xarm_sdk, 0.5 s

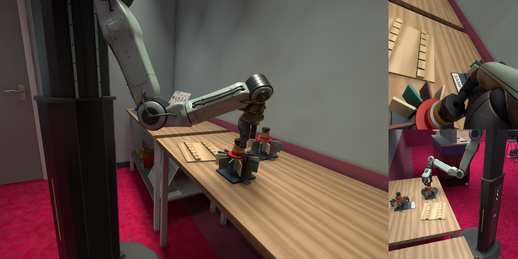R 469 285 138, 0 2 -100, -26 96 2, 28, tips 22 25 129, 22 91 131, 8 53 89, -13 48 80. Base. Camera 623 -440 372, -45 86 -24, 88 47 6
arm.set_servo_cartesian([469.3, 285.2, 138.1, 179.1, 0.1, -164.8])
arm.set_gripper_position(208)
arm.move_thumb(22.0, 24.6, 128.7)
arm.move_index(21.6, 90.8, 130.7)
arm.move_middle(8.2, 52.9, 89.3)
arm.move_ring(-13.4, 48.5, 79.7)
base.move(0.0, 0.0, 0.0)

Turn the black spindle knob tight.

arm.set_servo_cartesian([460.8, 305.6, 138.4, 179.0, 0.2, -165.0])
arm.set_gripper_position(195)
arm.move_thumb(22.1, 25.0, 128.8)
arm.move_index(22.4, 87.5, 130.0)
arm.move_middle(8.3, 52.7, 88.8)
arm.move_ring(-13.4, 48.9, 79.8)
base.move(0.2, 0.0, -0.1)
